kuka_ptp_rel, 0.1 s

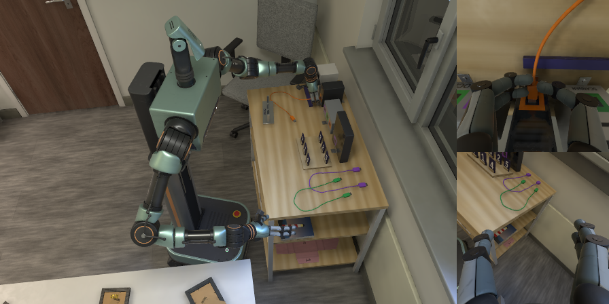R joints -25 45 115 87 -35 8, 447 -246 142, 61 62 -49, 79 -47 38, 126, tips 0 -75 146, 12 74 147, -12 74 147. L joints 18 43 58 42 -73 -95, 499 603 39, 19 5 -98, -29 96 0, 7, tips 0 14 129, 12 -8 129, -12 -13 131. Torso joints 737. Base. Camera 546 -1024 1558, -21 60 -77, 97 25 -8

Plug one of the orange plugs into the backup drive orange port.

R: PTP_REL {A1 0.07, A2 -0.07, A3 -0.05, A4 -0.05, A5 -0.09, A6 0.02}
L: PTP_REL {A1 1.03, A2 -0.35, A3 -1.22, A4 -0.51, A5 0.08, A6 -0.62}
L: GRIP(0.0)
